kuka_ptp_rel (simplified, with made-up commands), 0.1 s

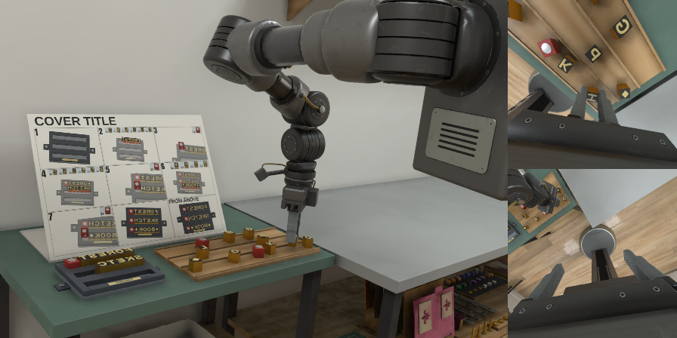R joints 140 3 -89 115 -67 46 -147, 317 8 451, 0 0 -100, 0 -100 0, 110. L joints 87 20 -116 95 -64 -5 37, 503 164 41, 0 0 -100, 80 -61 0, 20. Torso joints 800. Camera -509 710 430, 90 -39 -21, -37 -92 10

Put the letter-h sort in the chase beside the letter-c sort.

R: PTP_REL {A1 -0.02, A2 0.02, A3 -0.03, A4 -0.01, A5 -0.01, A6 -0.01, A7 -0.05}
L: PTP_REL {A1 0.88, A2 0.48, A3 0.42, A4 0.97, A5 -0.70, A6 0.50, A7 0.44}
L: GRIP(0.0)
